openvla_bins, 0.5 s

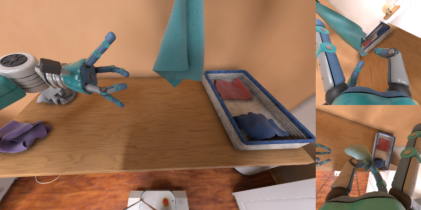R 56 -237 154, 22 29 93, 87 37 -32, 0, tips 0 -5 121, 98 0 106, 0 9 122, -97 0 107. L -89 -65 291, 99 3 14, 7 74 -67, 36, tips 0 25 123, 98 0 107, 0 -25 123, -99 0 106. Base. Head 0 48. Camera 354, 0 -67 -74

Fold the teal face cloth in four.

128 115 113 128 128 128 0 128 128 128 128 128 128 128 128 128 128 128 128 140 123 115 128 124 114 73 128 128 128 128 128 128 128 128 128 128 128 128 128 128 128 128 128
